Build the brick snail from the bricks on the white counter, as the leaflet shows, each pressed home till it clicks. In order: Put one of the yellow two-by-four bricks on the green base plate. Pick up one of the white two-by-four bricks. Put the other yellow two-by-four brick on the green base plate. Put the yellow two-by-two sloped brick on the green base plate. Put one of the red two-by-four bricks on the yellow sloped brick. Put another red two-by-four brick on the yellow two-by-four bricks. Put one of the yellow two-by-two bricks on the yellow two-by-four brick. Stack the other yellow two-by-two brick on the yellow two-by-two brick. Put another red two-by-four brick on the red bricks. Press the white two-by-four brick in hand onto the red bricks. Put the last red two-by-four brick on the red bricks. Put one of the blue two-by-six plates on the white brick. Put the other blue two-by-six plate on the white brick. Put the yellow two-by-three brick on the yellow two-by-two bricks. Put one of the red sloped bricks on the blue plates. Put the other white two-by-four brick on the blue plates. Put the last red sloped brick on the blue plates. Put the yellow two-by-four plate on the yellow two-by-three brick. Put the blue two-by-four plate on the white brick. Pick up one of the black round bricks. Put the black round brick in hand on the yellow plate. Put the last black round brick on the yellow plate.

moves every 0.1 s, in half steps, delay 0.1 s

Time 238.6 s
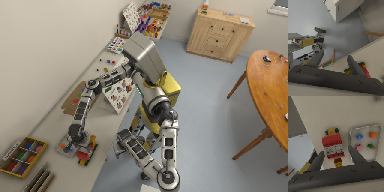C548 R427753358500600500405500530080e438688426 L491741344500600500412500453074e537672291

R474502622500510500500
R473510624501512498500
R473516624501514498500
R473516624501514498500
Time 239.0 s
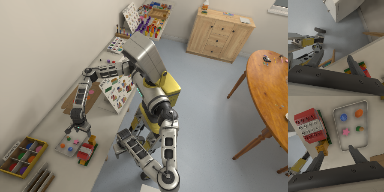C548 R421754384500600500407500538079e427687453 L491741344500600500412500453074e537672291

R476516627503514500500
R480516625503514500500
R481514623500514500500e518490612
R483512624500514500500e526486608
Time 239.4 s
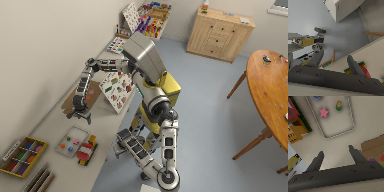C548 R416757411500600500412500548079e427687478 L491741344500600500412500453074e537672291

R486512624500514500500
R490512625501512498500
R493510625501512498500
R494508623500514500500
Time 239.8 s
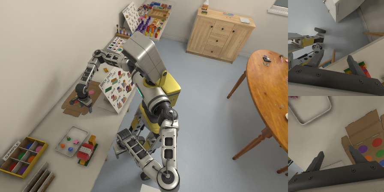C548 R413759439500600500417500556079e435684502 L491742344500600500412500453074e537672291

R496508624502514501500
R500508625502512501500
R504508626501512498500
R505506625501514498500
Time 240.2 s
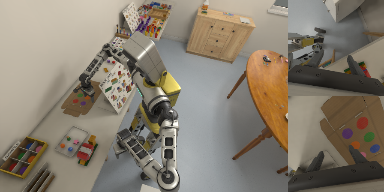C548 R413761466500600500423500564079e449681521 L491742344500600500412500453074e537672291

R508506624500514500500
R511508624500514500500
R514508624500514500500
R515508622500514500500
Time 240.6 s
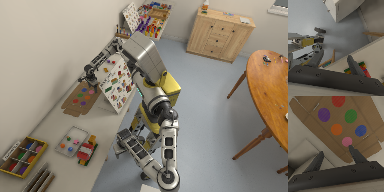C548 R415762493500600500430500572079e465676532 L491741344500600500412500453074e537672291

R518510625502514501500e557484525
R520510623502514501500e551492520
R521510621500512500500
R522512623500512500500
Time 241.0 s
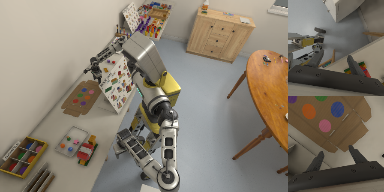C548 R419764520500600500438500579079e478673538 L491741344500600500412500453074e537672291

R522514623501514498500
R522514623501514498500
R520516623502512501500
R518514622502512501500
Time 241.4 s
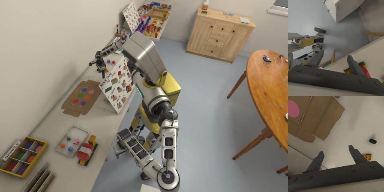C548 R424768547501600499447501585079e482671539 L491742344500600500412500453074e537672291

R518512619500510500500e481520495 Le498500499
R514512614500506500500
R509508592
R505502568
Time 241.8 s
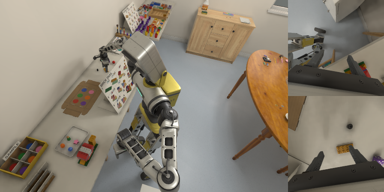C548 R428770572500600499452501588079e478675538 L491741344500600500412500453074e537672291

R500504538
R499508514
R499506502503502500500
R500502500
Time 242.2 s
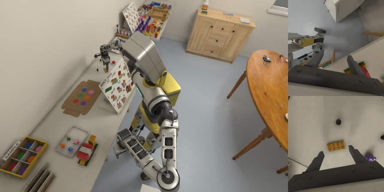C548 R428771579500600499452501588079e470677535 L491742344500600500412500453074e537672291

hold
hold
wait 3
R498514499
R498528499
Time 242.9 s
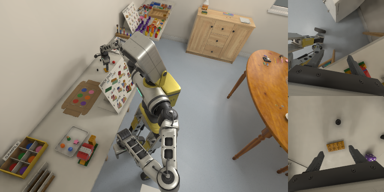C548 R428771579500600500452500588079e470677535 L491742344500600500412500453074e537672291

R498534499
R500534500e474528482
R500526500e487526490
R502514501
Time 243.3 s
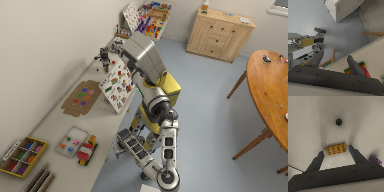C548 R428778578500600500452500588079e464681531 L491742344500600500412500453074e537672291

hold
R500502500
R500502500500500500460
R500500500500500500460
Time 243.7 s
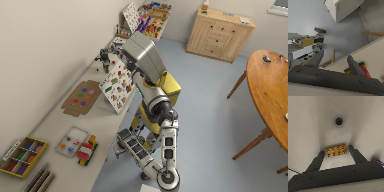C548 R428780578500600500453500588079e463683531 L491742344500600500412500453074e537672291

R500500500500500500460
R500500500500500500490
R500500500500500500490
R500500500500500500490
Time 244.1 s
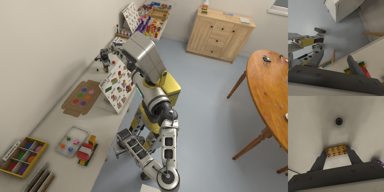C548 R428780578500600500452500588063e463684531 L491742344500600500412500453074e537672291

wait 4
R493486499
R481470495
R460456483499498502500
R439452464500496500500
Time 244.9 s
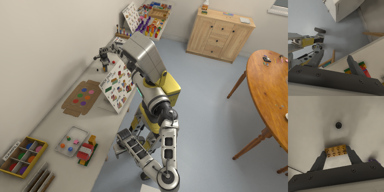C548 R425776578500600500452500588063e464682532 L491741344500600500412500453074e537672291

R430462434498494499500
R430476411500490500500
R440488396500486500500
R452496387500486500500
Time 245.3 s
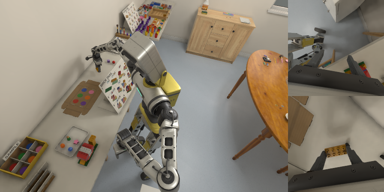C548 R410768562500600500447500585063e465678533 L491742344500600500412500453074e537672291

R464502382500486500500
R474502379500486500500
R480502377500486500500
R486502376500486500500
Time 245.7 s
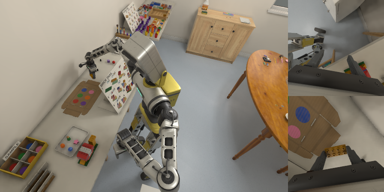C548 R403768536500600500438500579063e465677533 L491741344500600500412500453074e537672291

R495500375498486499500
R500498375498486499500
R504496376498486499500
R509494377500486500500
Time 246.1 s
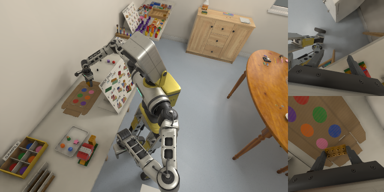C548 R401768509500600500430500572063e461678530 L491741344500600500412500453074e537672291

R512490376500486500500
R514488376498486499500
R519488377498486499500
R520486378500486500500e453504460
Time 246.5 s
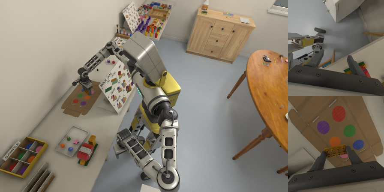C548 R404766482500600500423500564063e454679525 L491742344500600500412500453074e537672291

R525484379500486500500e449502452
R526484380498486499500e448502446
R529484380498486499500
R531482381500486500500
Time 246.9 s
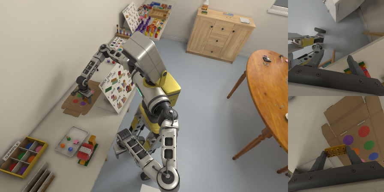C548 R410763456500600500417500555063e444680515 L491742344500600500412500453074e537672291

R531482381499486502500
R534482381498486499500
R534482381498486499500
R535484382500486500500e462500400
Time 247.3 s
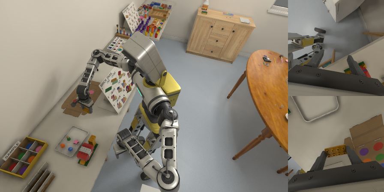C548 R417759429500600500411500546063e433682499 L491741344500600500412500453074e537672291

R538484382500486500500
R536484381500486500500
R538486382500486500500
R538488385497486500500
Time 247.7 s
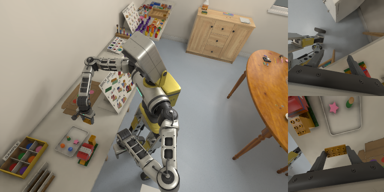C548 R425755403500600501407500536063e426683476 L491742344500600500412500453074e537672291

R539490387497490500500
R538492395500494500500
R532500418
R522506446
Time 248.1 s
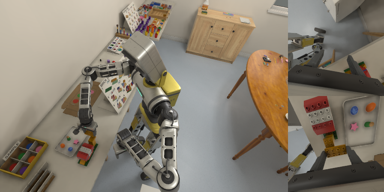C548 R433753380500600501405500530063e427684453 L491742344500600500412500453074e537672291

R510510475497500500500
R503512492
R500508500
hold
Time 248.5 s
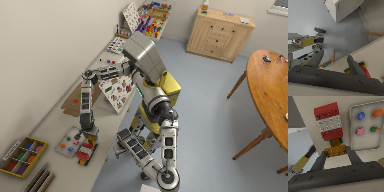C548 R435756375500600500405500530063e429686446 L491741344500600500412500453074e537672291

hold
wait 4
R500506500
R500514500
R500516500
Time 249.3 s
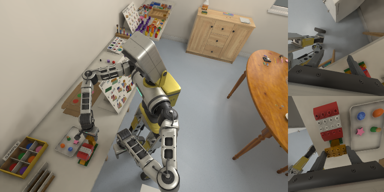C548 R435756375500600500405500530063e429686446 L491741344500600500412500453074e537672291

R498512499
hold
R500504500
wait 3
R500514503
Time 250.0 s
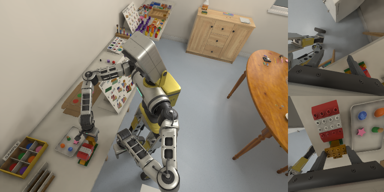C548 R435758375500600500405500530063e429688445 L491741344500600500412500453074e537672291

R501522506
R501524506
R501520506503500500500
R500512503
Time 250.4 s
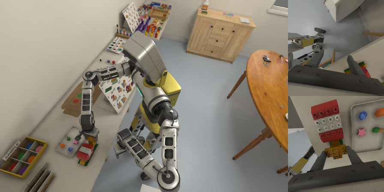C548 R435759375500600499405500530063e429688445 L491741344500600500412500453074e537671291

R500504500
R500502500500500500500
hold
hold
R500502500500500500512
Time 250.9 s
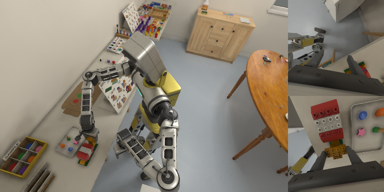C548 R435759375500600500405500530063e429688445 L491742344500600500412500453074e537672291

hold
R500500500
hold
R500490500
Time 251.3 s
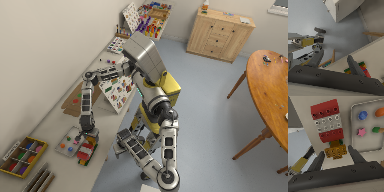C548 R435759375500600500405500530075e429688445 L491741344500600500412500453074e537672291

R500472500
R499448504
R497424513
R495426532e486456537
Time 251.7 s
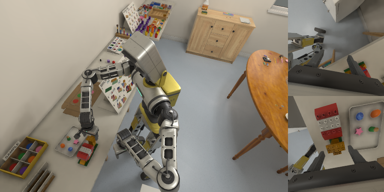C548 R435751376500600500405500530075e428685446 L491741344500600500412500453074e537672291

R490448554e485464554
R489476562
R492496552
R495506532
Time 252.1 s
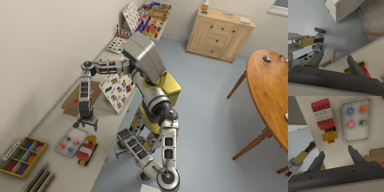C548 R433742387500600500405500530075e426678457 L491741344500600500412500453074e537672291

R497506513
hold
hold
hold
B499500502
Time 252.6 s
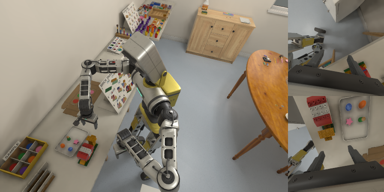C548 R432743390500600500405500530075e425678461 L491741344500600500412500453074e537672291

B495500508
B490500516
B485500524
B481499532
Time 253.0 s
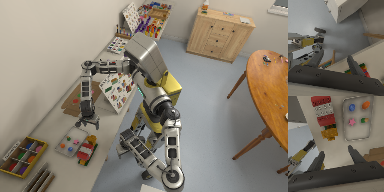C548 R436743387500600500404500527075e426678459 L496742344500600500413500450074e542672292

B476499539
B471499546
R501498499 L503500500 B467499553
B464498560
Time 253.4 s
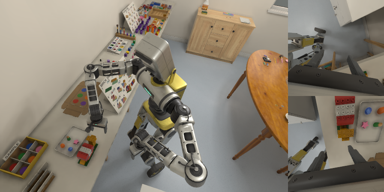C548 R451743380500600500401500514075e431678451 L516742345500600500420500439074e565672298

B461497565
B457497570
R501500502 B455497574
R503500501 B453497577
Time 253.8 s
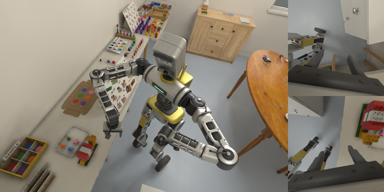C548 R476743373500600500400500494075e442678439 L547742352500600500434500425074e604672315

B452496580
R500500500 B450496582
B450496583
B450496582
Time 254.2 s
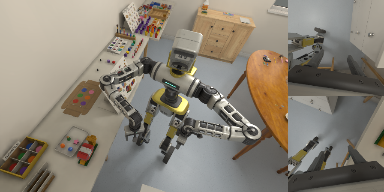C548 R508743372500600500405500470075e459678427 L581742368500600500455500411074e645672346

L500500500 B451496581
B451497580
B453497578
B455497574
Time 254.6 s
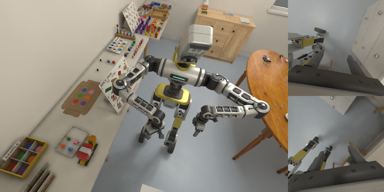C548 R539743378500600500415500448075e478678420 L611742393500600500478500403074e679672387

B458497570
B460497565
R498500500 B463498560
B467499554
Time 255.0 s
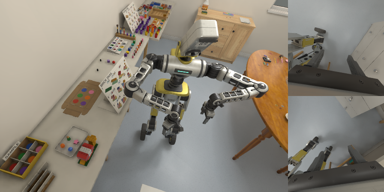C548 R563743389500600500428500431075e496678417 L631742419500600500498500400074e699672428

B472499548
B476499540
B480499532
B485499525
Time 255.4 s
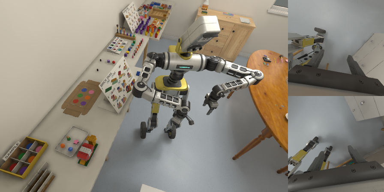C548 R578742399500600500438500422075e508678418 L641742438500600500512500401074e707672459

R498500499 L499500497 B490500517
B495500508
B496500501
B491500498
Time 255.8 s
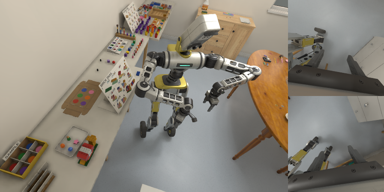C548 R582742403500600500441500419075e512678419 L644742444500600500516500401074e709672470

B482500496
B473500495
B464501493
R499500502 B456501492
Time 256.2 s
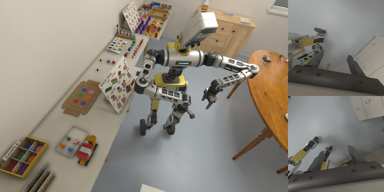C548 R580742411500600500440500420075e511678426 L642742451500600500515500401074e708672475

B449500490
B444500489
B439501488
B435501487
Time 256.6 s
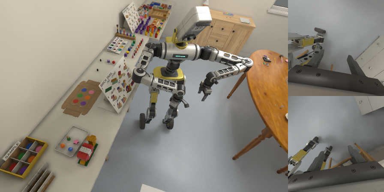C548 R575743434500600500438500422075e507678450 L638742472500600500512500401074e705672493

B432501486
B431501486
B431501486
L500500500 B432501486
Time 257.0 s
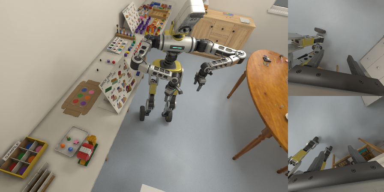C548 R570743465500600500434500425075e502678482 L635742500500600500508500400074e703672517

B434501487
B437500488
B442500489
B447501489
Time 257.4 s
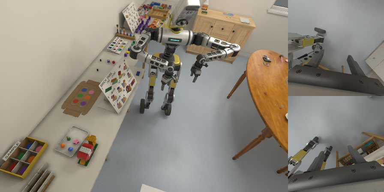C548 R566742494500600500431500427075e499678515 L632741527500600500504500400074e701672542

B454501490
B461500492
B469500494
B477500496
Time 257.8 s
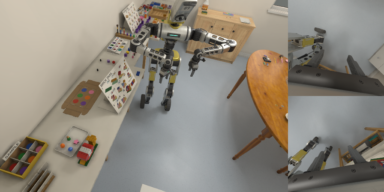C548 R564742514500600500430500429075e498678538 L631741545500600500501500400074e700672559

B486500497
B495500498
B501500491
B505500478
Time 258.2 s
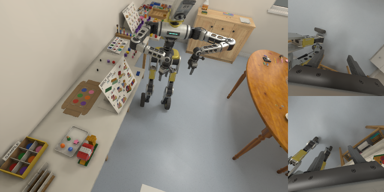C548 R564742519500600500429500430075e498678546 L631741549500600500500500400074e700672565

R498500500 B507500463
L498500500 B509500450
R498500500 B510499439
R498500500 L498500500 B511499432
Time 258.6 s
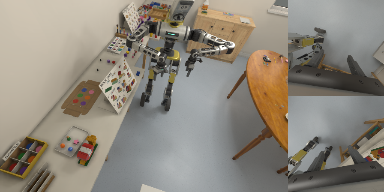C548 R551742519500600500421500439075e490678552 L621742540500600500488500401074e693672550

B512499428
B512499428
B511499431
L500500500 B510499438
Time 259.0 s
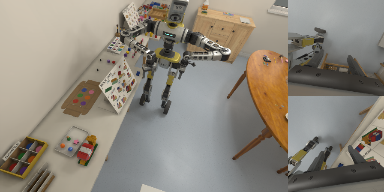C548 R528742523500600500409500458075e476678569 L602742529500600500467500406074e674672523

B509500447
B507500459
B505500472
R502500499 B502500487
